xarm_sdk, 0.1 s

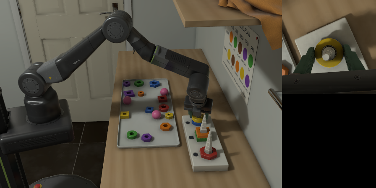R 704 -249 867, 27 37 -89, 81 -59 0, 55. Base. Camera 154 -1232 1619, 25 83 -50, 95 -30 -3
arm.set_servo_cartesian([704.5, -249.5, 866.6, 179.9, -27.1, 54.2])
arm.set_gripper_position(423)
base.move(0.0, 0.0, 0.0)

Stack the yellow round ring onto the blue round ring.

arm.set_servo_cartesian([704.4, -249.3, 866.5, 180.0, -27.1, 54.2])
arm.set_gripper_position(539)
